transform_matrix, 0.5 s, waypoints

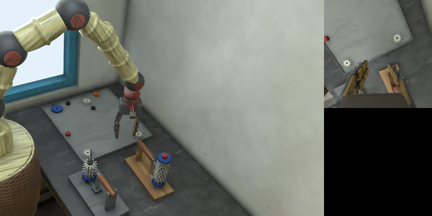R 587 -48 116, -2 0 -100, 93 -38 -2, 65. Base. Camera -174 -1085 1295, 53 58 -62, 81 -56 17
matrix: 0.379 0.925 -0.023 0.587 0.925 -0.379 0.000 -0.048 -0.009 -0.022 -1.000 0.116; gripper: 0.065
base: 0.000 0.000 0.000

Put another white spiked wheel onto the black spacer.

matrix: 0.090 0.996 -0.013 0.709 0.996 -0.090 0.002 0.005 0.000 -0.013 -1.000 0.056
